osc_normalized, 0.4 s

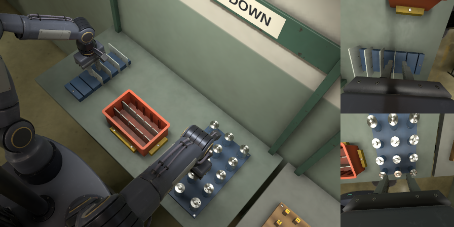R 378 -293 181, 0 0 -100, 0 -100 0, 50. L 446 278 109, 0 0 -100, -100 0 0, 26. Base. Camera 79 -458 1138, 37 32 -87, 69 -72 3

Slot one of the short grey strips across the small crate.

[0.000, 0.002, 0.001, 0.000, 0.000, 0.000, 0.09, 0.040, 0.204, -0.009, 0.000, 0.000, 0.000, 0.53, 0.000, 0.000, 0.000]
